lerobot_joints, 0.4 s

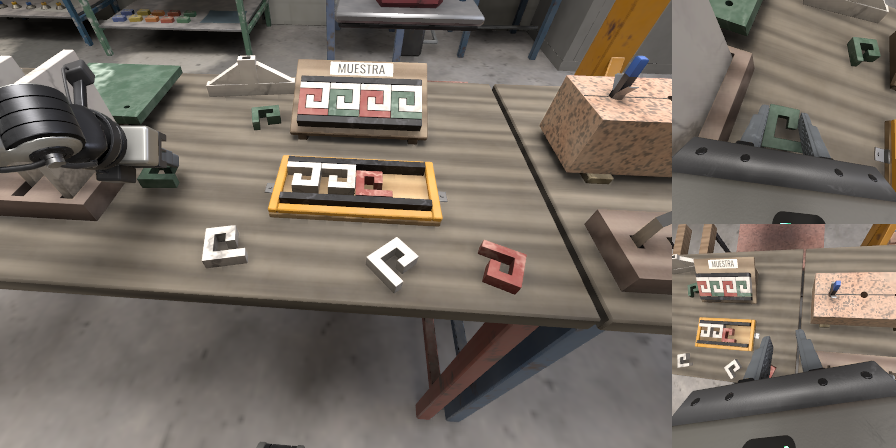R joints 89 59 -42 105 -96 104 25, 470 -297 311, 55 16 -82, 27 -96 0, 33. L joints 95 72 -109 116 -134 53 66, 513 326 44, 67 5 -74, 7 -100 0, 42. Torso joints 360. Base. Camera 117 6 379, 64 5 -76, 7 -100 0
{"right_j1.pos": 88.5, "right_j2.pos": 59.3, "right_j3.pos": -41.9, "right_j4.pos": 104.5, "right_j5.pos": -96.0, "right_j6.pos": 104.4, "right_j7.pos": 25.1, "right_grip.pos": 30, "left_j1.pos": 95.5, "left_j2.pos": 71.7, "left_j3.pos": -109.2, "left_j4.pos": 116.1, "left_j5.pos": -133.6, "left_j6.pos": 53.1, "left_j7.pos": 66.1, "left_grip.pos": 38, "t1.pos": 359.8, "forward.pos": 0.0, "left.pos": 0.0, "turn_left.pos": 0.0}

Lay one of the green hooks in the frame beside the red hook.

{"right_j1.pos": 88.5, "right_j2.pos": 59.3, "right_j3.pos": -41.9, "right_j4.pos": 104.5, "right_j5.pos": -96.0, "right_j6.pos": 104.4, "right_j7.pos": 25.0, "right_grip.pos": 30, "left_j1.pos": 103.1, "left_j2.pos": 71.1, "left_j3.pos": -107.1, "left_j4.pos": 127.3, "left_j5.pos": -129.6, "left_j6.pos": 67.3, "left_j7.pos": 73.4, "left_grip.pos": 29, "t1.pos": 360.0, "forward.pos": 0.0, "left.pos": 0.0, "turn_left.pos": 0.0}
